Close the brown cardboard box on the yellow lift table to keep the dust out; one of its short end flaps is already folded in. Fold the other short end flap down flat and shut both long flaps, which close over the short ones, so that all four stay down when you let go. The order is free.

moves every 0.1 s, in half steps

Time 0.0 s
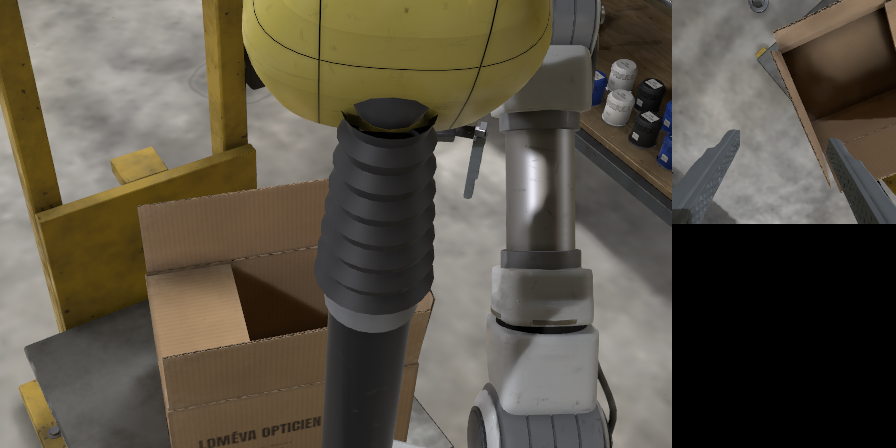C543 R540709486500600500403500524080e543598415

R500500500500500500460
R502522511500500500460
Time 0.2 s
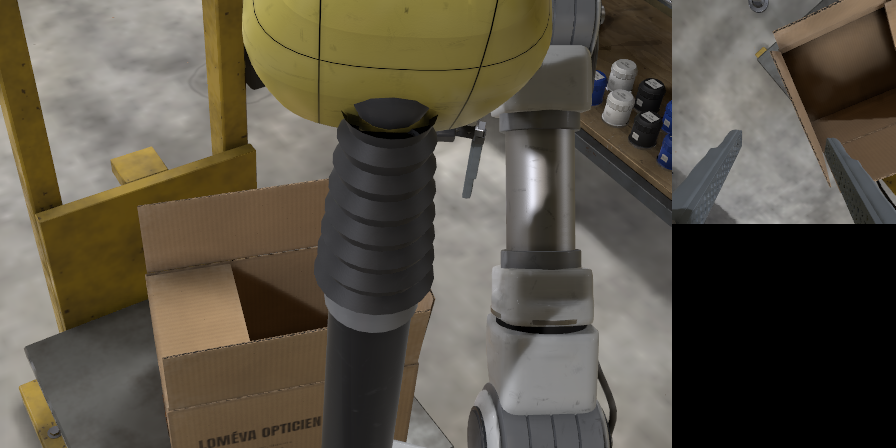C543 R540709486500600500403500524069e543598415

R507554529500500500460
R511588544500500500460
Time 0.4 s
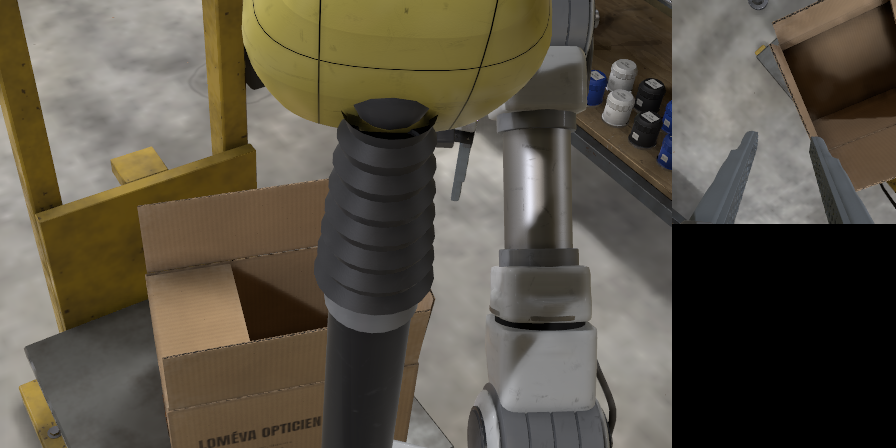C543 R541716490500600500403500524040e543601418

R510604549500500500460
R509606543500500500467
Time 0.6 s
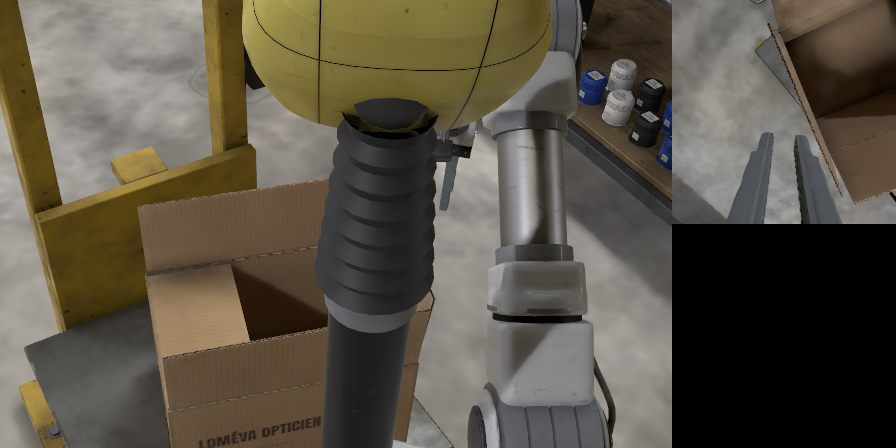C543 R541726494500600499403500524012e544608425

R506598533
R505570521
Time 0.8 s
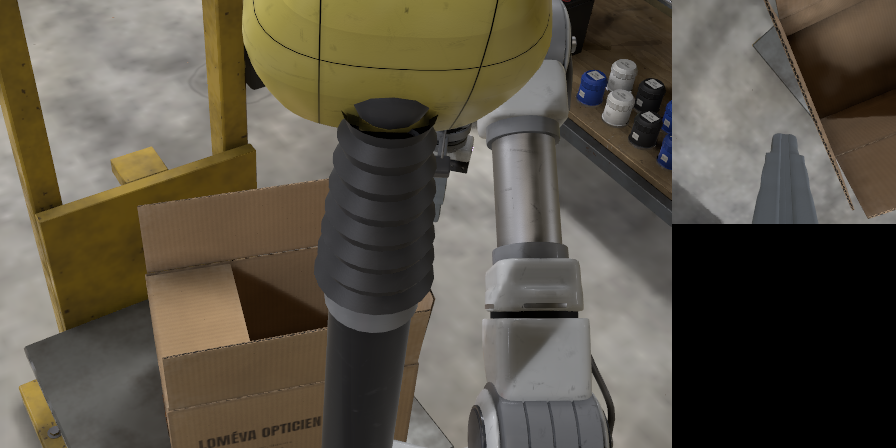C543 R542735497500600499403500524000e544615431

hold
R500508503
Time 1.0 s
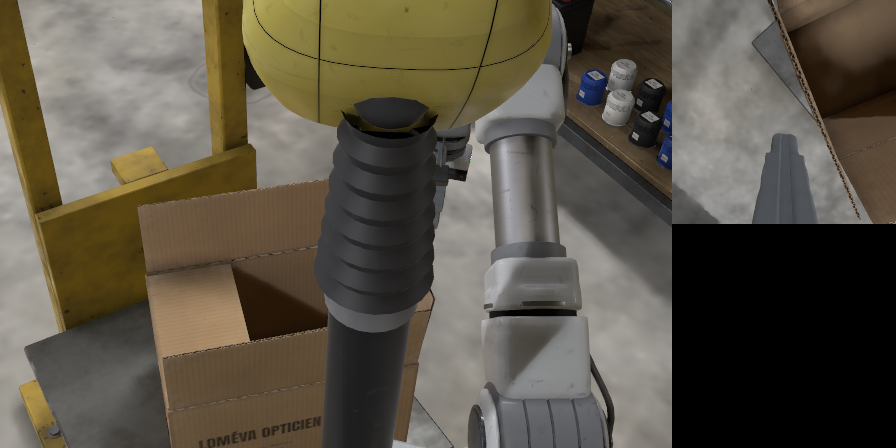C543 R542737498500600499403500524000e544619433

hold
hold
R496526499
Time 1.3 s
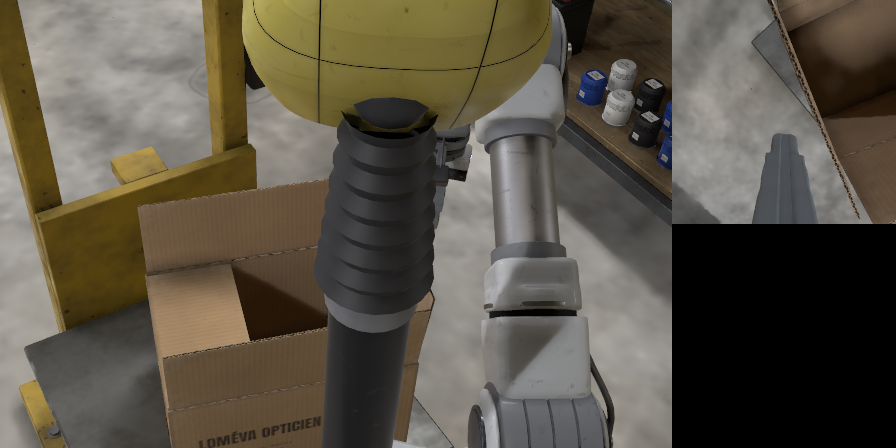C543 R542737498500600500403500524000e544618433

R490552498
R474566492
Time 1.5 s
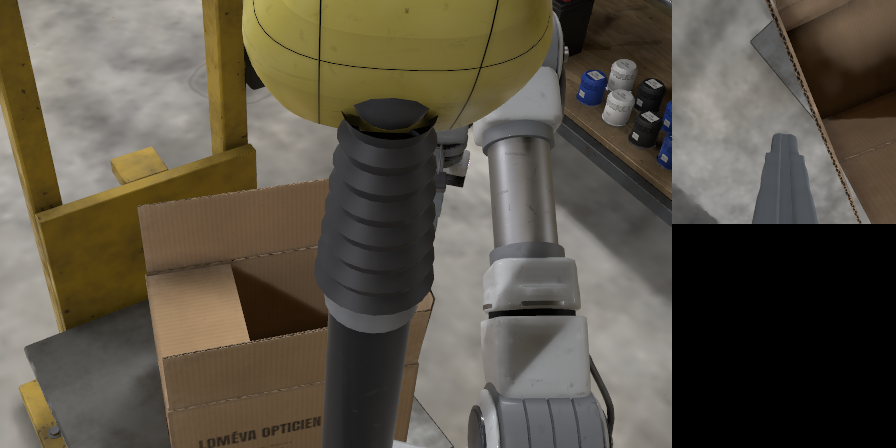C543 R541742498500600500403500524000e544621434

R459556488
R440534485
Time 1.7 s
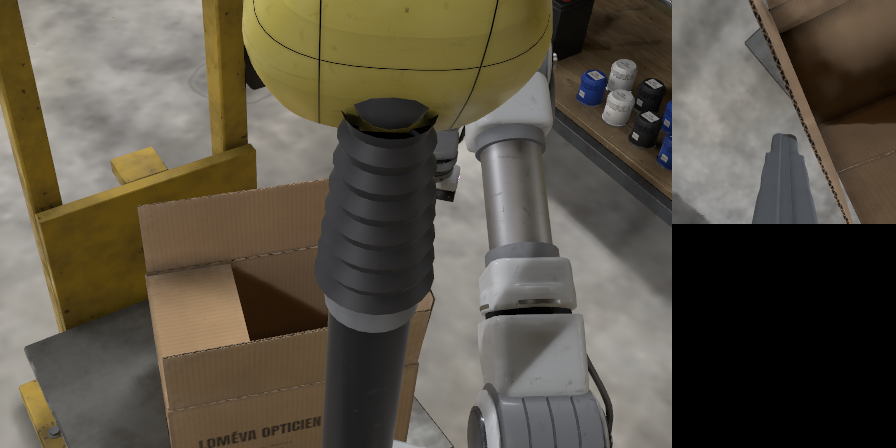C543 R538748497500600500403500524000e541624436

R428518481
R418514477
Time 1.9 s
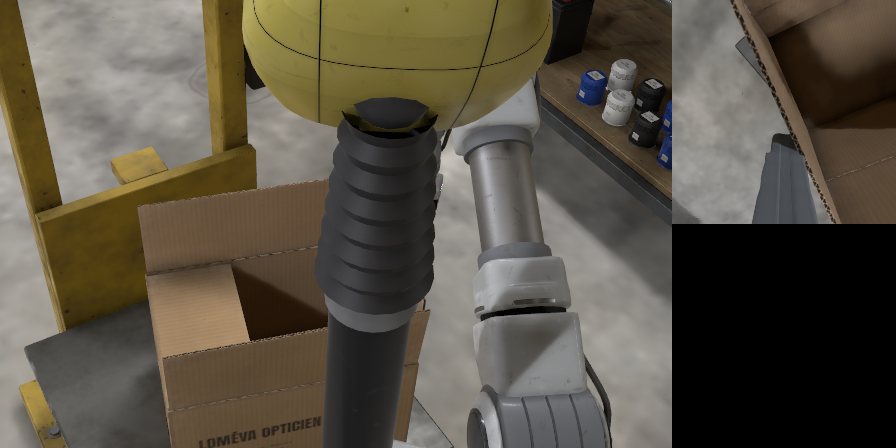C543 R531750495500600500403500524000e537625436

R418522477
R423536480
